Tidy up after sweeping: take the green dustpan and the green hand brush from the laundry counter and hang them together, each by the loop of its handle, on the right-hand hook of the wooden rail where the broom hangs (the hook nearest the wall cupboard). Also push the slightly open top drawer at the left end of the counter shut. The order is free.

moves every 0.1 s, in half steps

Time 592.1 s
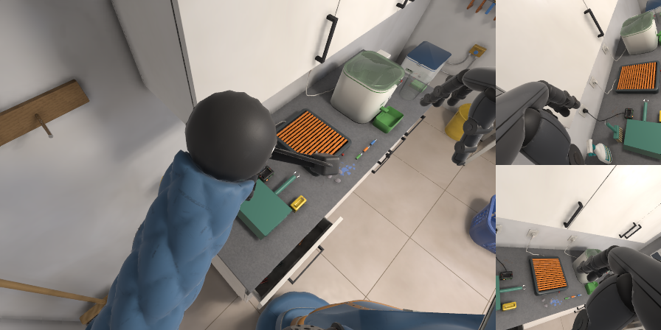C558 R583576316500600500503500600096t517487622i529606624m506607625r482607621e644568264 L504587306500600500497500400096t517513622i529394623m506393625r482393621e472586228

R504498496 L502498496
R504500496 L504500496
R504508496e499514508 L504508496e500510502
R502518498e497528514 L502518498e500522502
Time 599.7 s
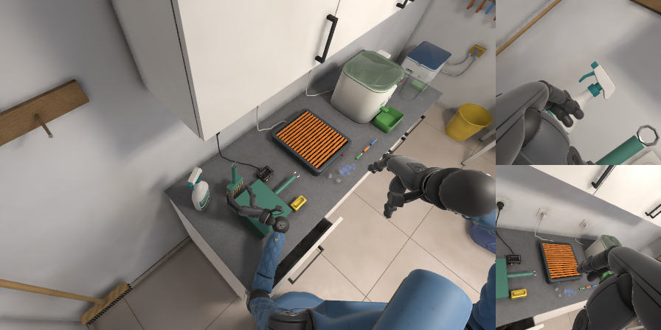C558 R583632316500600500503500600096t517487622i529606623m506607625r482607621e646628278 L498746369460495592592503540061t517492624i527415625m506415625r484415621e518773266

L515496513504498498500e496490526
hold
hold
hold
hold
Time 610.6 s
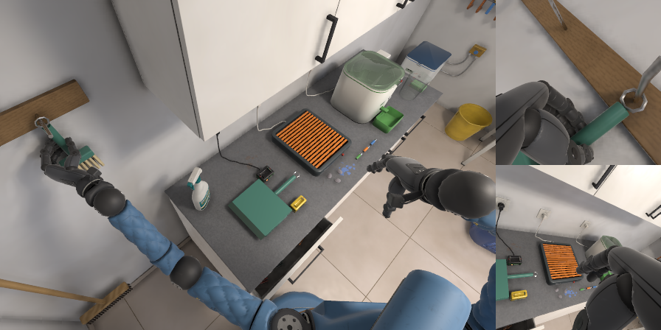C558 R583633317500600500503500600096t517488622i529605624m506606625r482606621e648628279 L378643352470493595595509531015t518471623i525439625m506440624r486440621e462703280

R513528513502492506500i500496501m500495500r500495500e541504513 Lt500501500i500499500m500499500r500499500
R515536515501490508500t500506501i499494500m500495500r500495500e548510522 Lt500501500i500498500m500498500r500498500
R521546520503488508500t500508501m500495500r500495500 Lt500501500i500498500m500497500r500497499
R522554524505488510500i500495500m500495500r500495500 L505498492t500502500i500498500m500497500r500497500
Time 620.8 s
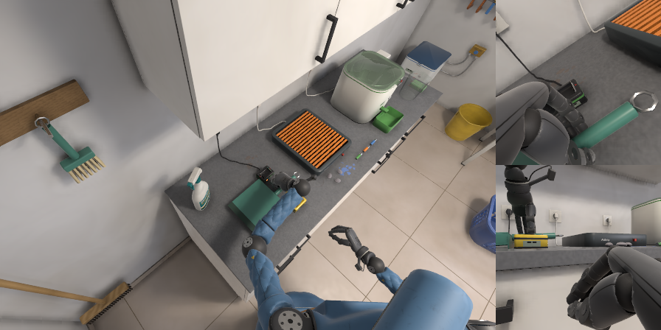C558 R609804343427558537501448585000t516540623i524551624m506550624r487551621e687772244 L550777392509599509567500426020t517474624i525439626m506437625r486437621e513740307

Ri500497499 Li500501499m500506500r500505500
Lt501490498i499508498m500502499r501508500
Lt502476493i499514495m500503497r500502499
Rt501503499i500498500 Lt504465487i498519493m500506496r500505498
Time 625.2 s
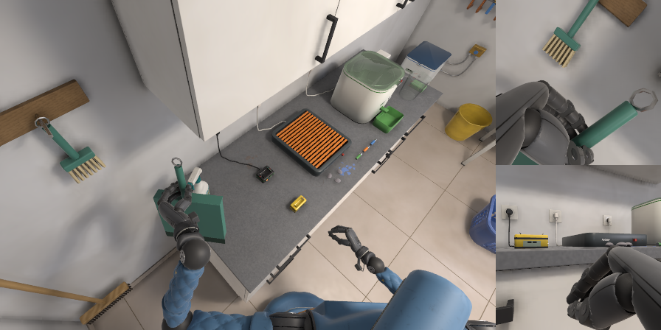C558 R609804343427558536501448585000t516541623i524552624m506550624r487551621e687773244 L454672335513528595599492488016t516473624i525441625m506440624r486441621e456723248

L441462481515466507500t505466486r500506497
L445458482515468509500
L445454482515468511500
L447452484515468511500
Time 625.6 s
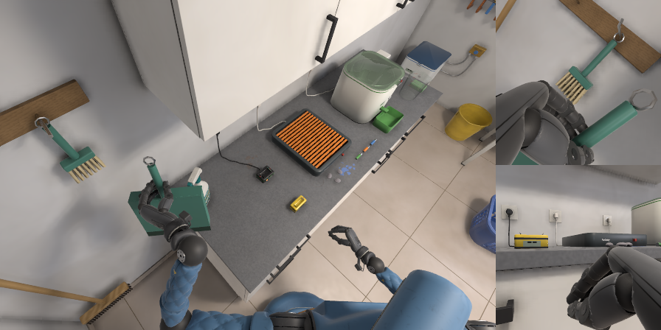C558 R609804343427558537501448585000t516541623i524552624m506550624r487551621e687773244 L440663331488517598599499513016t517473624i525441625m506441624r486441620e455721248

L447450484515468511500r500504498
L445448482513468511500
L443448482513468509500
L439448481511466507500
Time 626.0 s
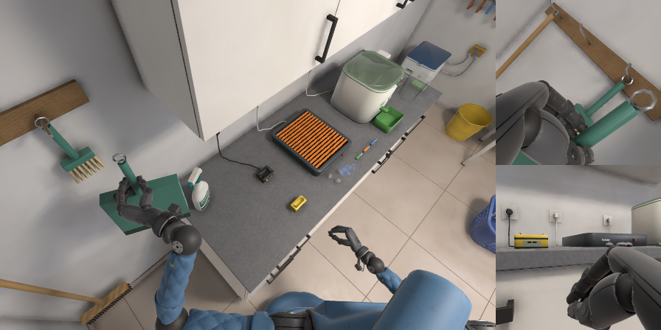C558 R609804343427558537501448585000t516541623i524552624m506550624r487551621e687773244 L426652328463505593593504536016t517473624i525441625m506441624r486441620e454715249

L435450479510464503500
L433454481508464501500
L431460485508466501500
L436468495508470503500
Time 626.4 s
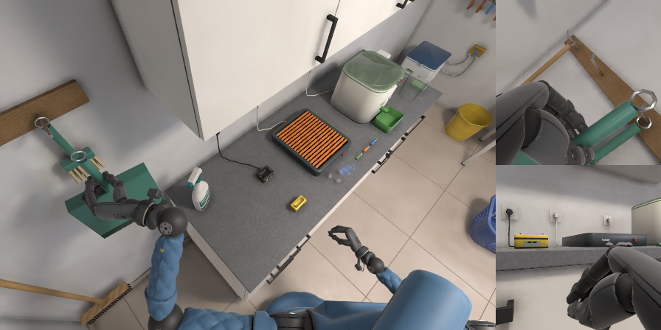C558 R609804343427558537501448585000t516541623i524552624m506550624r487551621e687773244 L409643325440499580580502560016t517473624i525441625m506441624r486441620e452703249

L445476506508474505500
L461484513508482507500
Ri500497499 L477492516506490506500
L489496509
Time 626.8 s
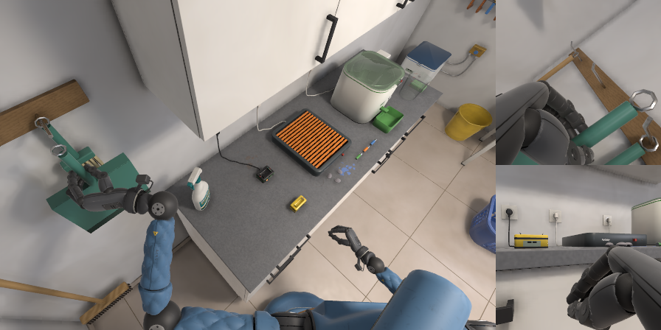C558 R609804343427558537501448585000t516541623i524551624m506550624r487551621e687773244 L400641328431493572572503569016t517473624i525441625m506441624r486441620e452693250

Ri500498499
L504496496500500500500
hold
L502496500
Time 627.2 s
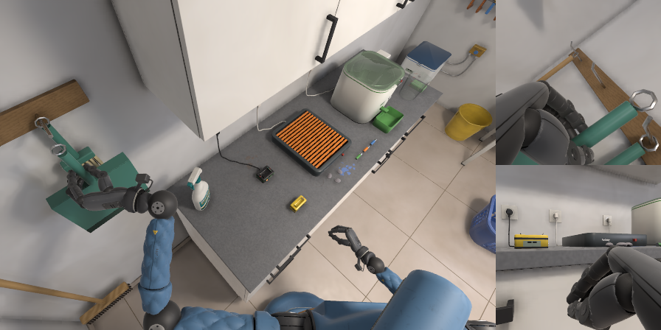C558 R609804343427558537501448585000t516541623i524552624m506550624r487551621e687773244 L400641328431493572572503569016t517473624i525441625m506441624r486441620e452692250

L493496510500496504500
L484496521500492506500
L482498525500494506500r500503499
L482498523500496504500
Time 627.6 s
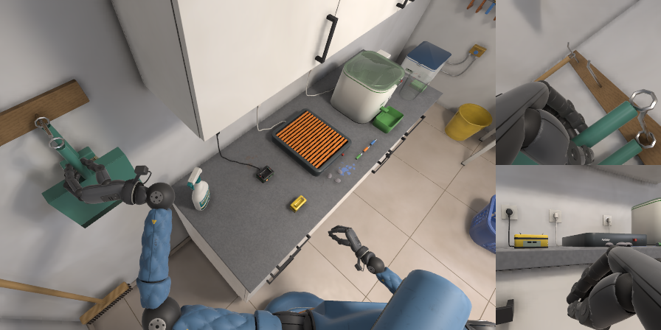C558 R609804343427558536501448585000t516541623i524552624m506550624r487551621e687772244 L396641333429491569569506572016t517473624i525441625m506441624r486441620e453686251

L485500517
L487498513
L489502511
L491504511
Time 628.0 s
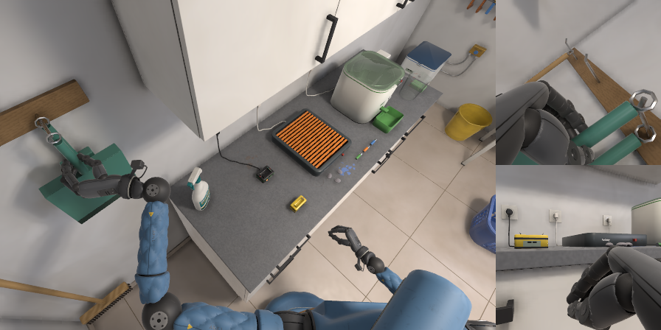C558 R609804343427558537501448585000t516541623i524552624m506550624r487551621e687773244 L393642337428491569569506573016t517473624i525441625m506441624r486441620e454681253

L489508513e503494514
L485510515
R502498498 L485516515
Ri500497500 L489516511
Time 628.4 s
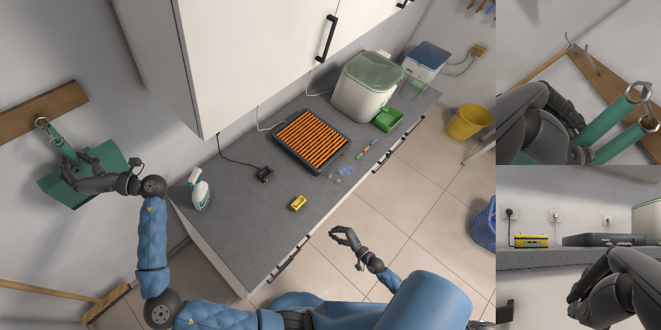C558 R609804343427558536501448585000t516541623i524552624m506550624r487551621e687772244 L389645340428491569569506572015t517472624i525441626m506440625r486441620e455680256

L496504504
Ri500497499
hold
Rt501504499
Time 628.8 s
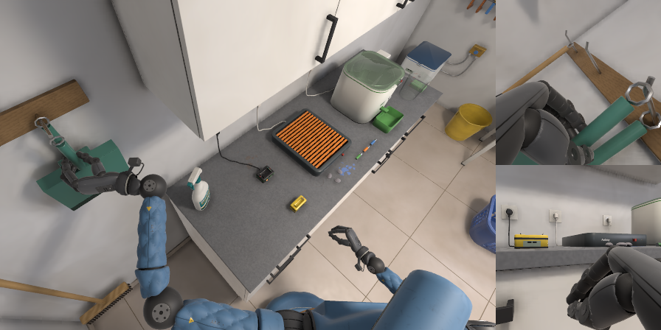C558 R609804343427558537501448585000t516540623i524551625m506550624r487551621e687772244 L389646341428491569569506572015t517472623i525441626m506440625r486441620e455680256

Rt501503499i500498499
hold
hold
L509494491498500498500
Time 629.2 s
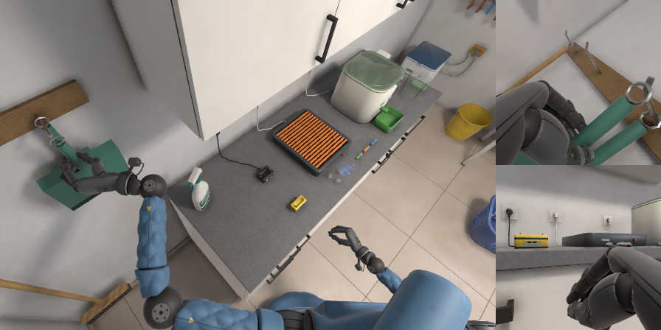C558 R609804343427558537501448585000t516540623i524551624m506550624r487551621e687772244 L389646341428491569569506572015t517472623i525441626m506440625r486441620e455680256

L515492483496502496500
L522492476493504491500
L529492468491504487500
L533492464489504487500
